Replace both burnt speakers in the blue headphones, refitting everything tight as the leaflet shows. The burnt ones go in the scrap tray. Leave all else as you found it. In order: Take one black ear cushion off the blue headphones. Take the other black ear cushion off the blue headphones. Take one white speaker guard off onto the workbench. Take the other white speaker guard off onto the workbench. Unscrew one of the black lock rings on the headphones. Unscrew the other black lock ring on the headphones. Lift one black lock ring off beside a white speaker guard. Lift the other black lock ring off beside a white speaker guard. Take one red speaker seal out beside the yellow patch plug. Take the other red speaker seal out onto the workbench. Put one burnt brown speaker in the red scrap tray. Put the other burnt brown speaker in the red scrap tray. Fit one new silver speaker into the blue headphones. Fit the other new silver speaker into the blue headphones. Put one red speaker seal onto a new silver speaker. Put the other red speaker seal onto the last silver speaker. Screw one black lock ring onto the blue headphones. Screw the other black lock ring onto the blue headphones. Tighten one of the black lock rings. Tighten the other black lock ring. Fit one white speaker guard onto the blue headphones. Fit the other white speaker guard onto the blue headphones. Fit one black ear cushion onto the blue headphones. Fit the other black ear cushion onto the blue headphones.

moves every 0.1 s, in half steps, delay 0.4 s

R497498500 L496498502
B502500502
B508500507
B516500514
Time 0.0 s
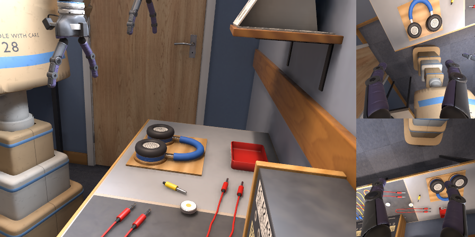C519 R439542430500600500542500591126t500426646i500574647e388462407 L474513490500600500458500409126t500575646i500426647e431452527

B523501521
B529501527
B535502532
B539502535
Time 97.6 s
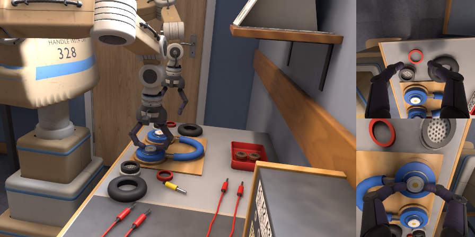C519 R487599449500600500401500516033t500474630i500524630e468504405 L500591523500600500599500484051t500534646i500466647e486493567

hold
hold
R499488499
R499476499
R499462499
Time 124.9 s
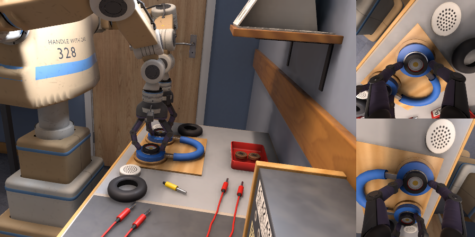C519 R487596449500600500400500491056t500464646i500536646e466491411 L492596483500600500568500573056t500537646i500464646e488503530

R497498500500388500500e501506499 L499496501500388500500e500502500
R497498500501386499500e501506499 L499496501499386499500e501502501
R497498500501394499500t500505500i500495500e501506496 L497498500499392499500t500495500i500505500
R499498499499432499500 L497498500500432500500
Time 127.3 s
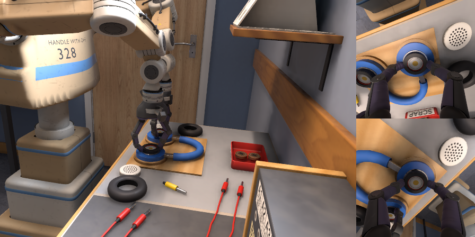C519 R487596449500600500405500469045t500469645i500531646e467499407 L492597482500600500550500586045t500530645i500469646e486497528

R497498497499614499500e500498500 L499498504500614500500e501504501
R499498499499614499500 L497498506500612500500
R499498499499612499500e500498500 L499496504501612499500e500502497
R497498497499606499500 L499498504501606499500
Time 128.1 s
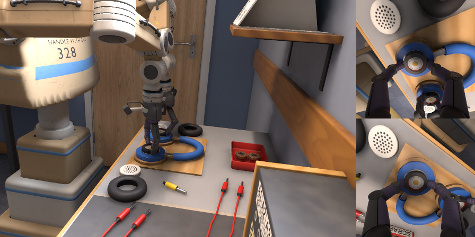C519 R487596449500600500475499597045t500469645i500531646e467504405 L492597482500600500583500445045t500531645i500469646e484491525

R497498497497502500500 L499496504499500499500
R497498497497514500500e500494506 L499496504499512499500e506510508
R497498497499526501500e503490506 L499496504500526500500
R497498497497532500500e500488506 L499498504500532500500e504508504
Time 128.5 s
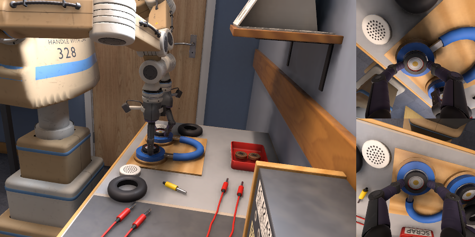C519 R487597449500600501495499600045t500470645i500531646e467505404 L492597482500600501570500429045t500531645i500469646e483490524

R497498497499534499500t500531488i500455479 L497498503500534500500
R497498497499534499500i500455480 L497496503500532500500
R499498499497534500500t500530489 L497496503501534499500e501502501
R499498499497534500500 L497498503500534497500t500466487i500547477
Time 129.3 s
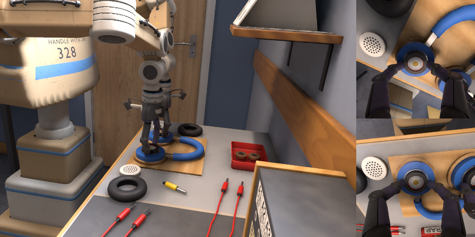C519 R487596449500600501531499595045t500470645i500531646e467504404 L492597482500600501540500408045t500531645i500469646e484491525

R497498500500498500500 L499498501500498500500t500467487i500546478
hold
hold
hold
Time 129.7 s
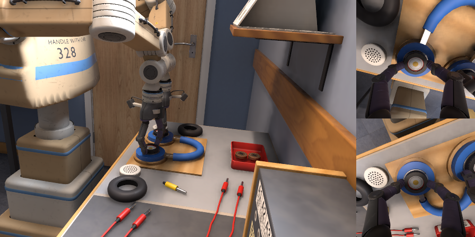C519 R487596449500600501552499586045t500469645i500531646e467503404 L492596482500600500519500402045t500531645i500470646e484490524

hold
R499498501497508500500 L499498501500510500500e504506507
R499498501496518502500 L499498501499520499500e506512508
R499498501497522500500 L499498501499524499500
R497498500497522500500 L499498501500526500500
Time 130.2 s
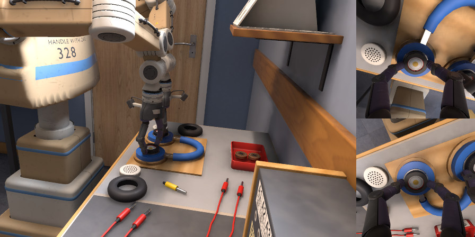C519 R487597449500600501549499587045t500469645i500531646e467503404 L492597482500600500522500402045t500531645i500470646e484491524

R499498499497516500500
Ri500457481 L496498502500510500500
R496498502499506501500
hold
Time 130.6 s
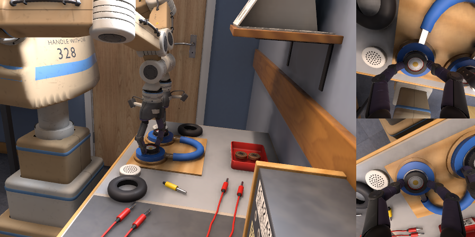C519 R487596449500600500557500582045t500469646i500531646e467503405 L492596482501600500513500401045t500531645i500469646e484492525

R496498502499502501500t500523493i500466488 Lt500474491i500537485
R496496502499494501500t500508498i500488497 L496496502500498500500t500491498i500514497
R496496502499486501500t500499500i500501500 L496496502500490500500t500501500i500499500
Rt500497500i500503500 L497496500499492499500t500503500i500497500
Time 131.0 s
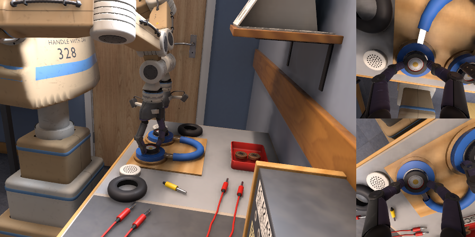C519 R487597449500600500562500579045t500469646i500531646e468504405 L492597482500600500508500400045t500531645i500469646e484492525

R497496503500496500500t500495500i500504500 Lt500504500i500495500
Rt500494500i500504500
L499498501500500500500
Rt500498500 Lt500502500
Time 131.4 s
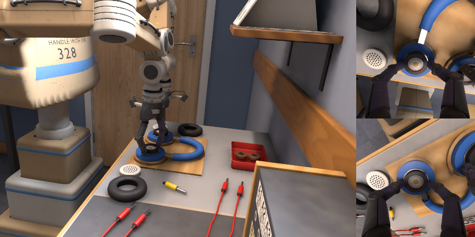C519 R487597449500600500558500582048t500468646i500533646e467504405 L492596483500600501512500401048t500533646i500468646e484492525

Li500499500
R497498500
Li500499501
hold
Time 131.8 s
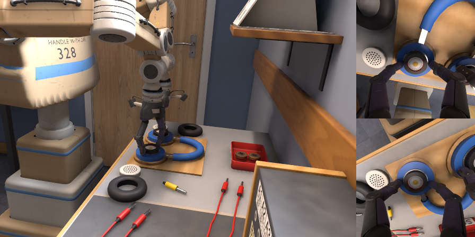C519 R487596449500600500556500583058t500462646i500537646e467503405 L492596482501600500513500401056t500536646i500464646e484492525

hold
L497498503
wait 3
R497484500t500494500i500506500 L497482500500500503500t500506501i500494500
R497472497500494500500 L499470504500494503500
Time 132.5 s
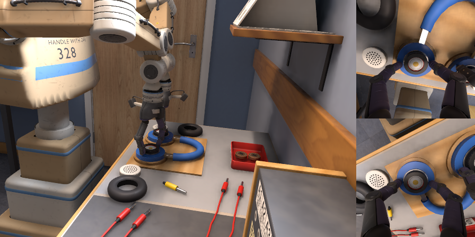C519 R487596449500600500556500583059t500462646i500537646e468503405 L492596483501600500514500401058t500538646i500463647e484492526

R491468486500462500500 L497466527500466500500t500505500
R484472474500430500500 L494470553500432500500
R478480462500412500500e490466463 L494480574500414500500
R475488457500408500500e488466464 L495492581501412501500
R473494453500408500500 L494500579501414501500
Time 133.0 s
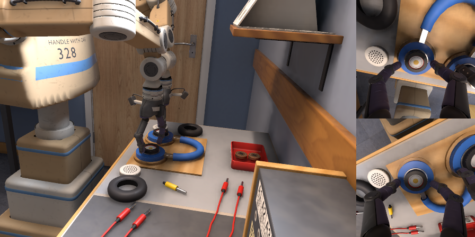C519 R487594449500600500555500584067t500458646i500541646e467502405 L492594483499600500515500401066t500542646i500459647e484490527

R472498451500406500500 L494504577501412501500
R472500451499406501500 L493510560501410501500e504516554
R475500454499408501500 L495514537501418501500
R476504458499406501500 L496510518503446500500
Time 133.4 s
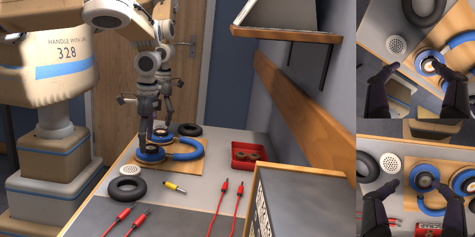C519 R483590442500600500501500600070t500456646i500543646e465495398 L491590496500600499564500423070t500544646i500457647e487489541

R479506464500406500500
R485510475500406500500 L497498500500496500500
R490510485500414500500e497492497
R494506495499446499500e500492506
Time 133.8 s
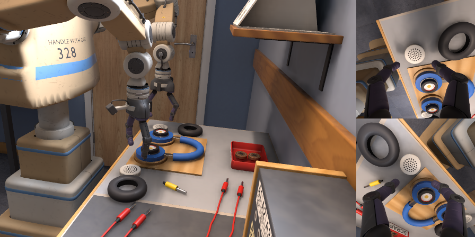C519 R478590432500600500439500579070t500456646i500543646e462491389 L491592509499600499597500474070t500544646i500457647e488492554

R499500499499480499500e502498504
hold
hold
hold
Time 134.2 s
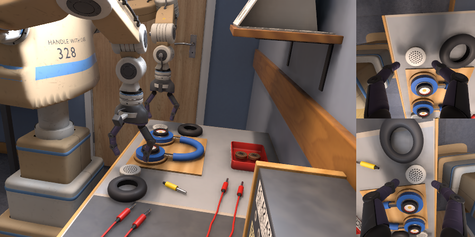C519 R475593426500600500403500525070t500456646i500543646e461490385 L490593509499600500599501484070t500544646i500457647e488493555

R497496500500500500500
R497500500 L497502500
R497522500 L497522500
R497544500 L499544501
R496548499 L499548501
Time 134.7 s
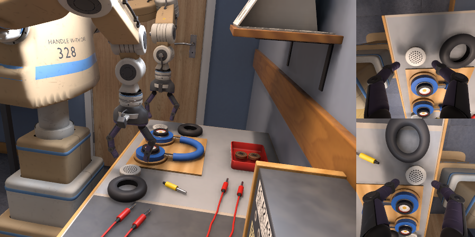C519 R475593426500600500401500516070t500456646i500543646e461490385 L490593509499600500599501484070t500544646i500457647e488492554

R497540500 L499540501
R497522500 L497522500
hold
hold
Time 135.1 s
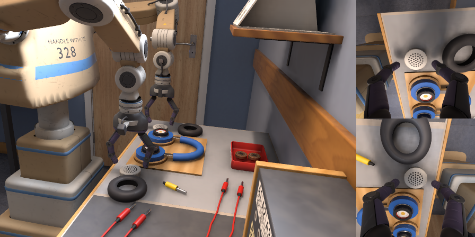C519 R475599426500600500401500516071t500456646i500543646e462493386 L490599510499600500599501484070t500544646i500457647e489496553

Rt500506500i500494500 Lt500494500i500506500
Rt500512500i500488500 Lt500488500i500512500
Rt500512500i500488500 Lt500488500
Rt500504500i500497500 Lt500497500i500503500
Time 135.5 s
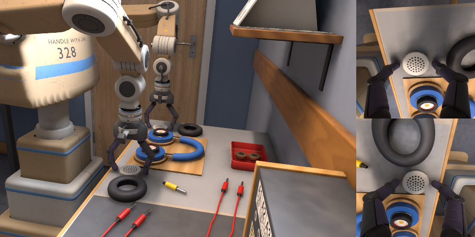C519 R475603426500600500401500516071t500456646i500543646e463498386 L490603510499600500599501484070t500544646i500457647e490500553

Rt500511498i500481496 Lt500488497i500519495
Rt500525493i500463488 Lt500475492i500538486
Rt500534487i500451478 Lt500466487i500550477
hold
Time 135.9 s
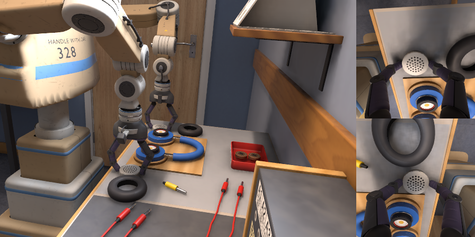C519 R475603426500600500401500516056t500464646i500536647e463498386 L490603510499600500599501484056t500536646i500463647e490500553

Rt500536486i500450477 Lt500465487i500550477
Rt500535487
hold
hold
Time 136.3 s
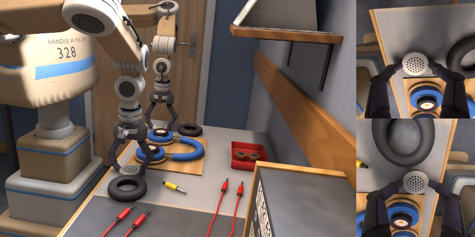C519 R475603426500600500401500516052t500466645i500534646e463498386 L490603510499600500599501484052t500534645i500465646e490500553

hold
hold
R499498501
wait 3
R497458500 L499460501
R500424503500506500500 L498424496501504499500
R506422517500536500500 L499422475500524500500
R514444532500570500500e501472523 L500442450500546500500e490454455
R523468546500590500500e511492541 L504466429500556500500
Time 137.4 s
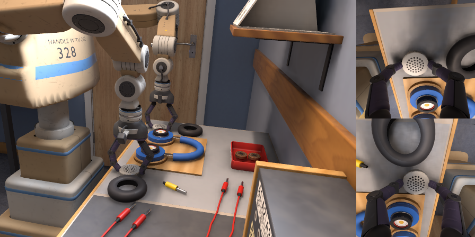C519 R475603426500600500401500516052t500466645i500535646e463498387 L490603510499600500599501484052t500534645i500465646e490500553

R528484554500592500500e517508549 L503484421500558500500
R529494560501592501500e518518553 L502496416500558500500
R529498560500592500500 L501504424500558500500
R527502556500592500500 L500510442500558500500
